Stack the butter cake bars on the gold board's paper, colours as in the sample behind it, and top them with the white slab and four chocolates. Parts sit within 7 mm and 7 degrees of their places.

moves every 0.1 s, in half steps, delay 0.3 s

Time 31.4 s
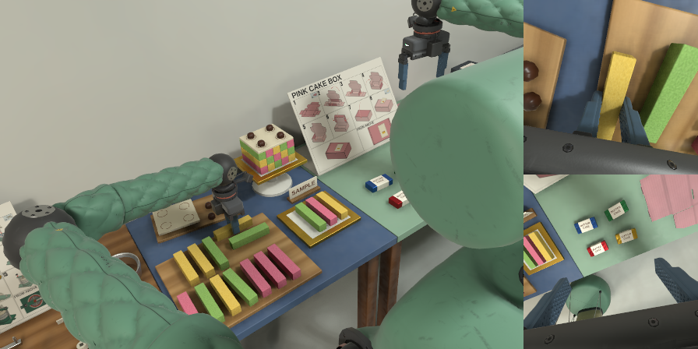C535 R593628519499600500593500537110e690592439 L453710479500600500552500415023e393612374

L536448498500466500500
L537466497500464500500
L538478498500462500500
Re485500510 L537492497500462500500e525504528
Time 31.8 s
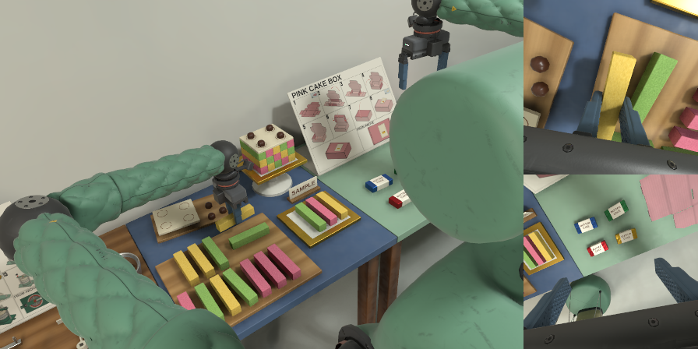C535 R593628519499600500593501537110e690592439 L457699479500600500564500423023e394607375

L538498498500462500500e526508530
Re487496509 L537498497500462500500e527508527
L540498497500462500500e525506526
L537500497501462499500e524512527
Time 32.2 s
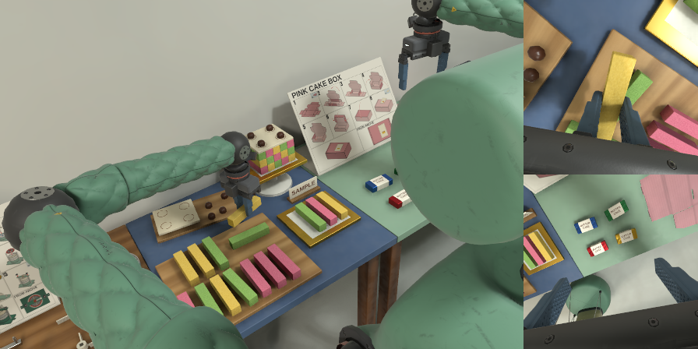C535 R593628519499600500593500537110e690591439 L466696479499600500584501445023e396605378

Re487510512 L538498498501462499500e527512524
L537498497500462500500e527512527
L539502495499462499500e528514529
L538498498500462500500e529508527
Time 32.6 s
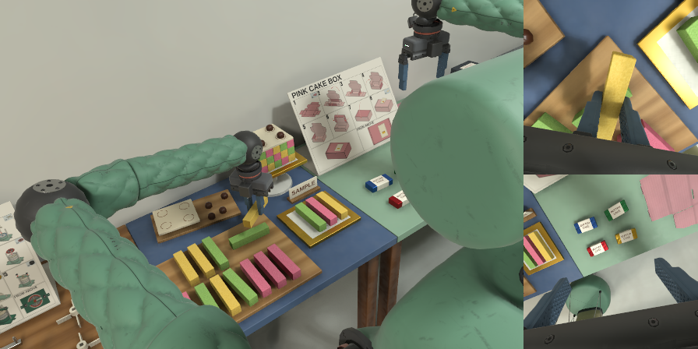C535 R593628519499600500593500537110e690591439 L473696479499600500594501467023e400605382

L537502497500462500500e527514527
L538500498500462500500e528516526
L537496499501462499500e528512526
L537502497501462499500e528514526
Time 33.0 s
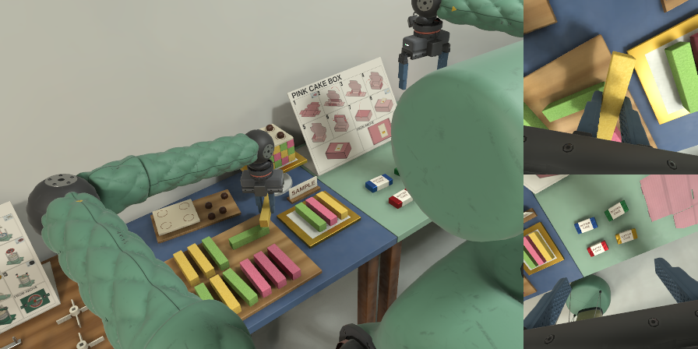C535 R593628519499600500593500537110e690592439 L481697479499600500600501494023e404606386

L537502497500462500500e529514527
L540504497500462500500e532514528
L538508498500462500500e532514528
L536514498501462499500
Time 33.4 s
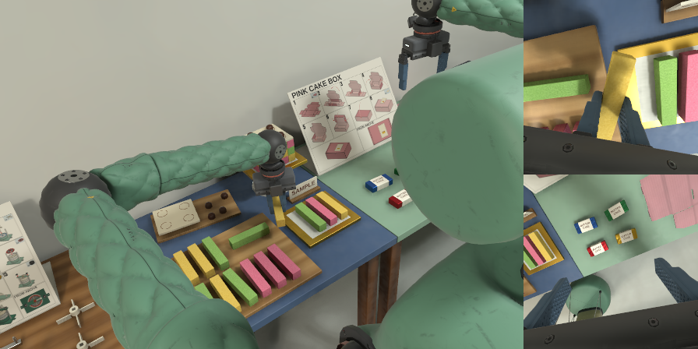C535 R593628519499600500593500537110e690592439 L489697479500600500598500521023e407606389

L536520498501464499500
L530522498500476500500
L524520497500486500500
L516512497
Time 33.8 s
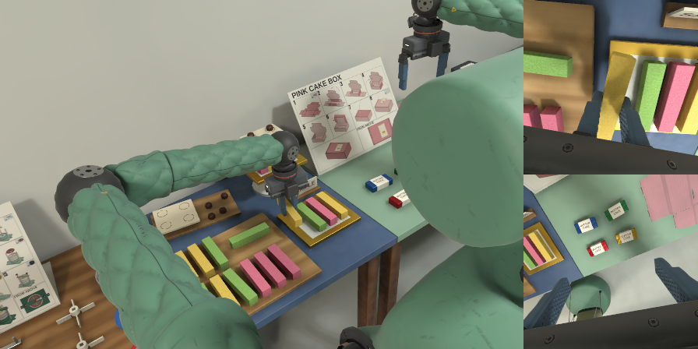C535 R593628519499600500593501537110e690592439 L497700479500600500589500546023e412608393

hold
hold
hold
hold
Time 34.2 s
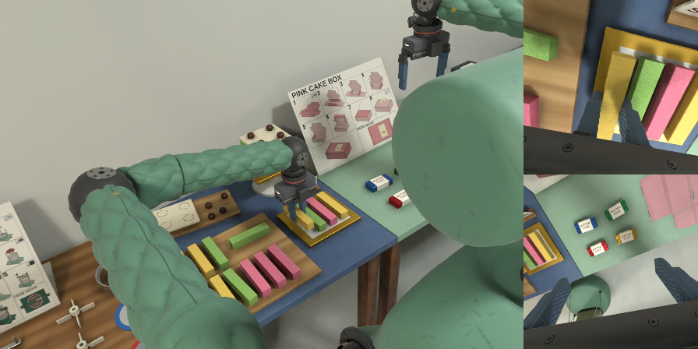C535 R593628519499600500593500537110e690592439 L501704479500600500584500554023e414610395

L497520497
L497542497e518534511
L497540497e516528512
L499516499500500500507
hold
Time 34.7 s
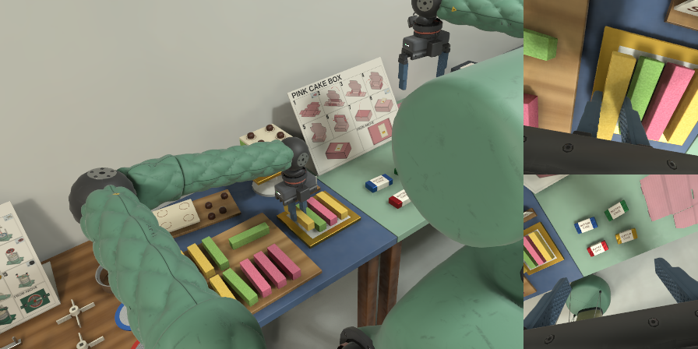C535 R593628519499600500593500537110e690592439 L501708479500600500584500554023e415613395

hold
hold
hold
L499498499
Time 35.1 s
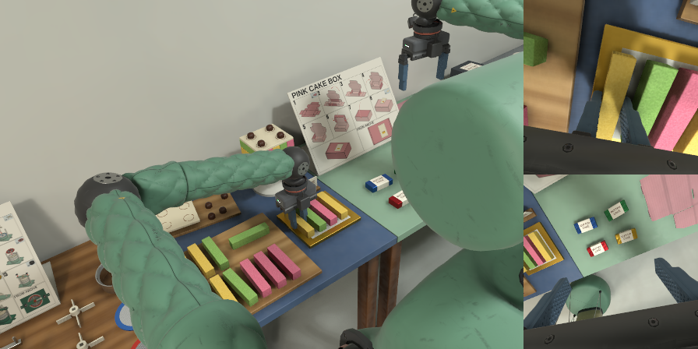C535 R593628519499600500593501537110e690592439 L501711479500600500584500554030e415613395

hold
hold
hold
L500472497
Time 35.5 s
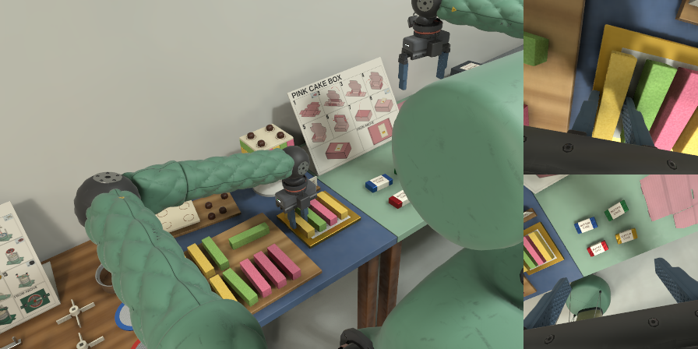C535 R593628519499600500593500537110e690592439 L501711479500600500584500554030e415613395

L497448497
L489440496501508499500
L481452493501518499500
L475464490500528500500e492488494
L472472490500534500504e492490497
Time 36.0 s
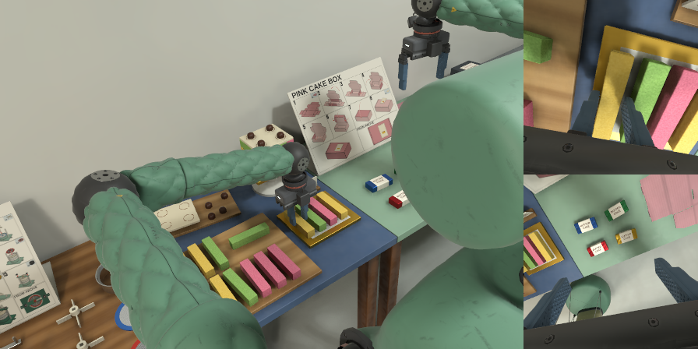C535 R593628519499600500593500537110e690592439 L501705479500600500584500554030e413610394

L471478491500538500500
L469486490500538500500
L472490490500540500500
L472496490500538500500
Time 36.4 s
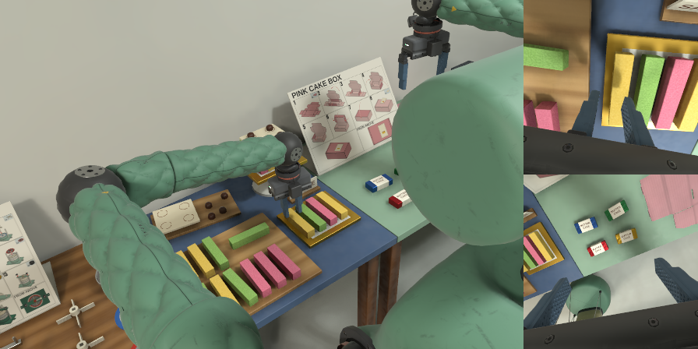C535 R593628519499600500593500537110e690592439 L496698478500600500593500536030e409606391

L471498488500538500500e491508492
L469498490500540500500e492504491
L471500491500540500500e490508495
L471502491500538500500e491512492
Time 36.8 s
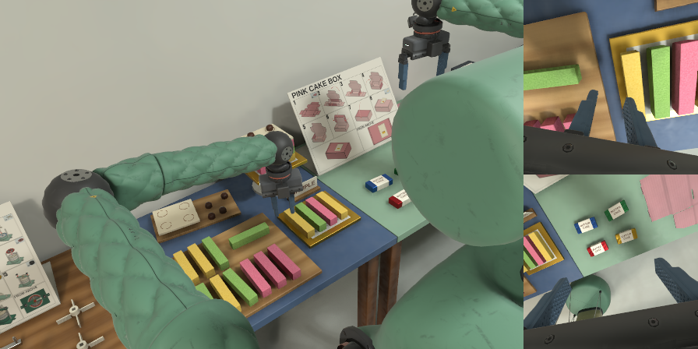C535 R593628519499600500593500537110e690592439 L490697476500600500600500509034e405606387

L472500490500538500500e493506493
L471500488500538500500
L469498490500540500500
L469498490500540500500
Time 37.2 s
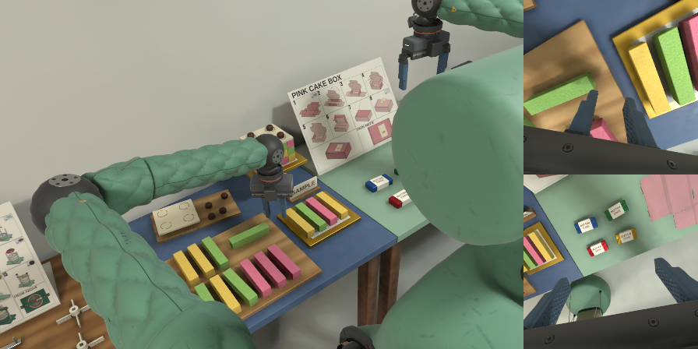C535 R593628519499600500593500537110e690591439 L484698475500600500598500478034e402605384

L472500490500538500500
L472502490500538500500
L471502491500538500500
L469502490500540500500e492508494
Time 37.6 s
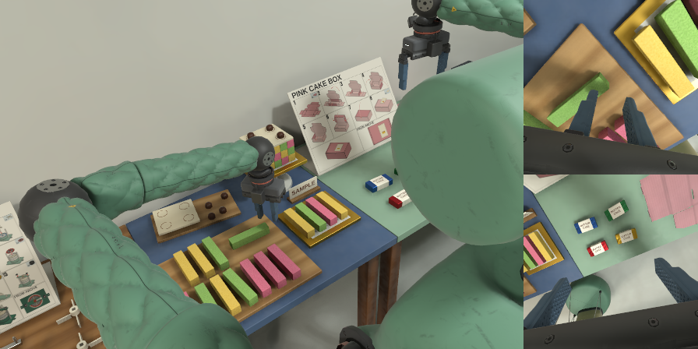C535 R593628519499600500593500537110e690592439 L478698473500600500587499452034e398606380

L472504490501540499500e493508495
L472506490501538499500e492508494
L469510490500538500500
L471510491500536500500
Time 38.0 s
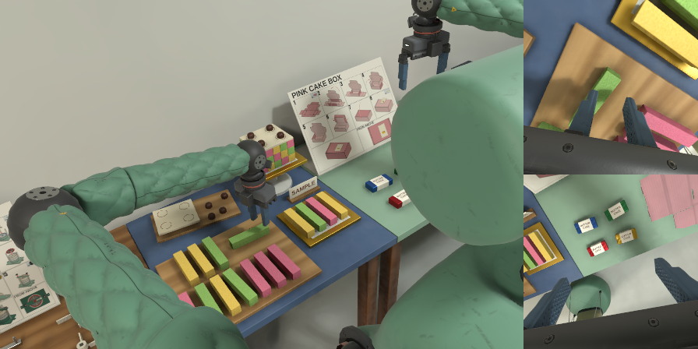C535 R593628519499600500593500537110e690592439 L473699471500600499573499432034e395606377

L476514491500526500500
L479514492500516500500
L488508495
hold
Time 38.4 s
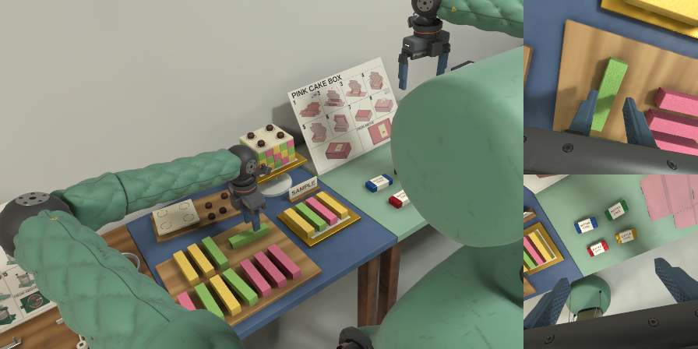C535 R593628519499600500593500537110e690592439 L467702470501600499553499415034e392608374

hold
hold
L499522496501502501500
L499544496
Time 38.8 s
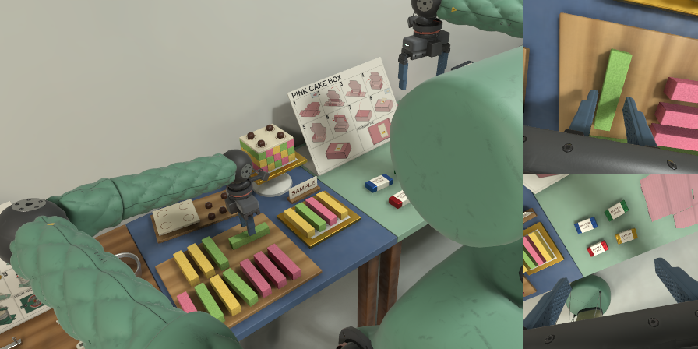C535 R593628519499600500593500537110e690592439 L465703469501600499549499413034e392608373

L499544496501500501500e516526518
L499524499
hold
hold
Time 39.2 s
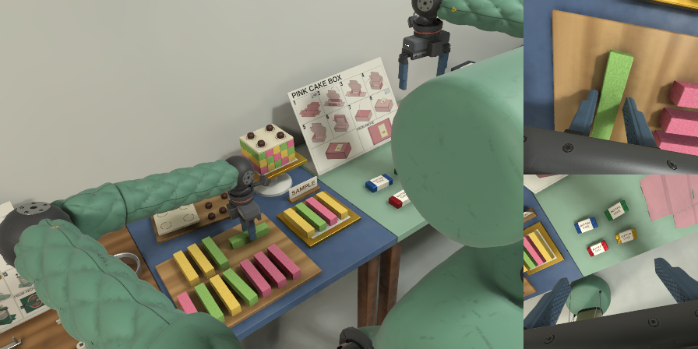C535 R593628519499600500593500537110e690592439 L465710469500600500548500413034e393612374

L499496496500500500489
hold
hold
hold
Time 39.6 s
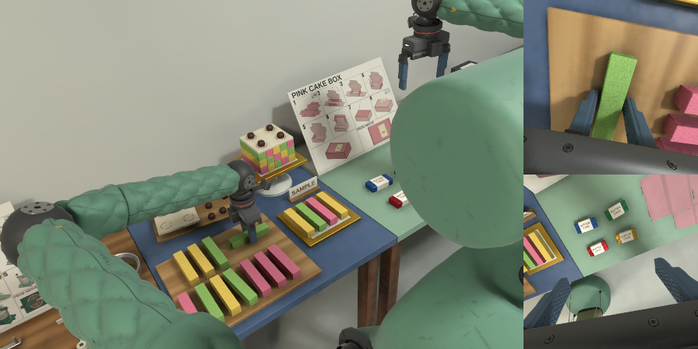C535 R593628519499600500593500537110e690592439 L465711469500600500549500413026e393612374

hold
hold
L500484497
L501466499
L512444505501494499500
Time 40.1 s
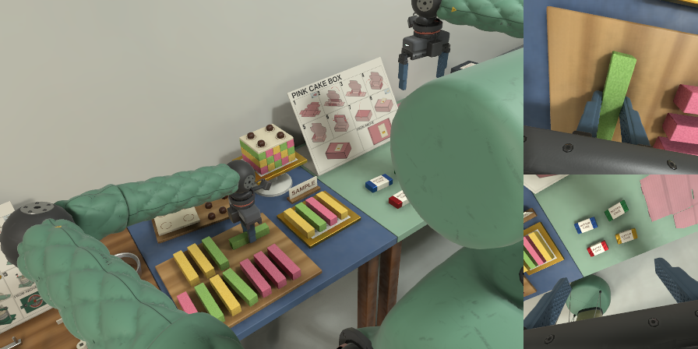C535 R593628519499600500593500537110e690592439 L465711469500600500549500413024e393612374

L526432509500486500500
L539434514500474500500e529478533
L544446517500466500500e533482537
Re484498512 L548466519500462500500e537494542
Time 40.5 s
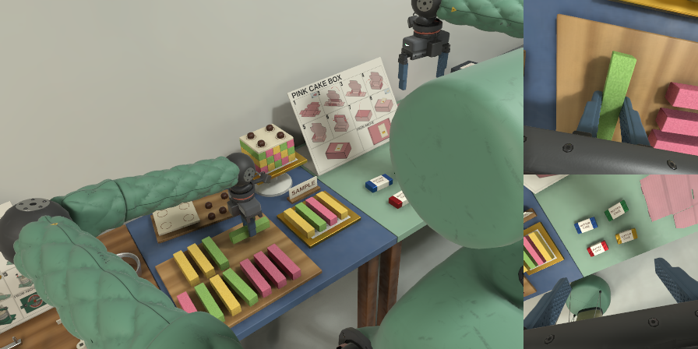C535 R593628519499600500593500537110e690592439 L468702470500600500552500415023e393608375

L548488519500460500500e540508542
Re482510513 L550500517500460500500e543514545
L550494520501460499500e541510541
L547500517500462500500e546512543
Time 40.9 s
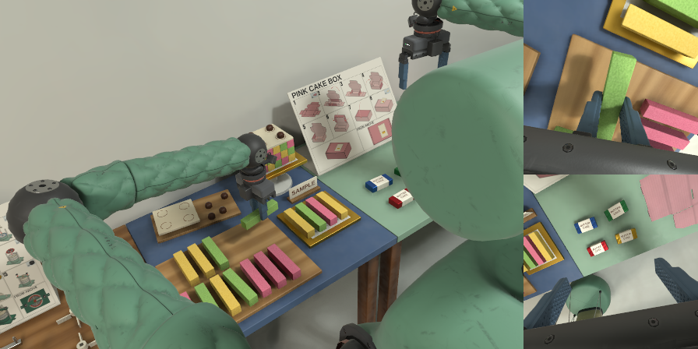C535 R593629519500600500593500537110e690591439 L477696474499600500572500431024e399605381

L548496519500460500500
L550500517500460500500
L547496520503462500500
L548500519503462500500
